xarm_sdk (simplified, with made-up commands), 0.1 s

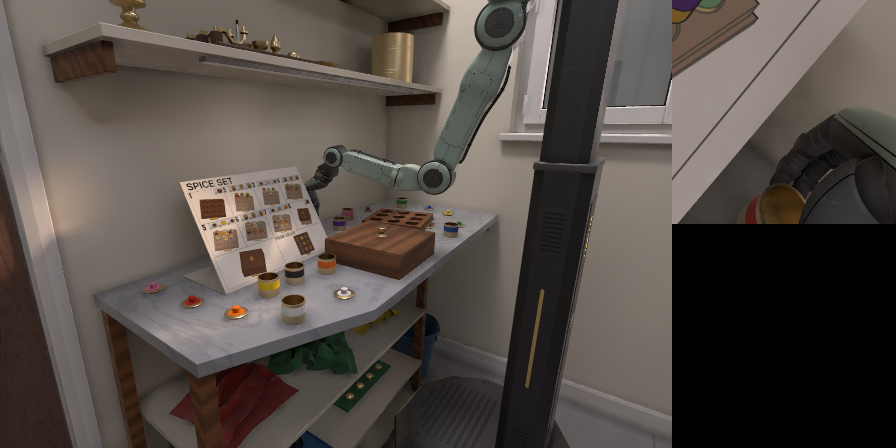R 665 131 68, 0 0 -100, 99 12 0, 45, tips 20 23 148, 31 87 150, 8 87 150, -13 49 74. Base. Camera -236 1053 402, 61 -74 -27, -77 -63 0
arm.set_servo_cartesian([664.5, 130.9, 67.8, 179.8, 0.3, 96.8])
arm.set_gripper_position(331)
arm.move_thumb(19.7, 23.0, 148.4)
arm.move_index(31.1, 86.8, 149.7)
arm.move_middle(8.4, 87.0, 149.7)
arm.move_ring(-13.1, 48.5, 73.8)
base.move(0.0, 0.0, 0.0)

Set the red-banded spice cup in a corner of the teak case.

arm.set_servo_cartesian([654.1, 105.8, 92.7, 180.1, -0.2, 94.3])
arm.set_gripper_position(219)
arm.move_thumb(20.4, 33.3, 147.0)
arm.move_index(30.6, 81.1, 148.6)
arm.move_middle(8.4, 81.2, 147.8)
arm.move_ring(-13.1, 49.5, 70.8)
base.move(0.1, 0.0, 0.0)
